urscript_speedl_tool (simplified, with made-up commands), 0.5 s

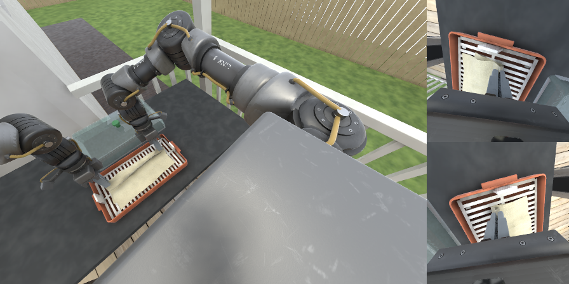R -247 556 325, 18 96 -19, 66 -26 -70, 3. L -421 557 162, 18 97 -19, -66 26 71, 3. Base. Camera 616, 0 84 54, 100 0 0

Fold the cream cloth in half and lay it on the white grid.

right: speedl(in_tool([0.000, -0.056, 0.021, -0.06, 0.00, 0.00]), a=5)
right: rq_move(243)
left: speedl(in_tool([0.000, 0.056, 0.022, 0.06, -0.01, 0.00]), a=5)
left: rq_move(245)
set_base([0.000, 0.000, 0.000])
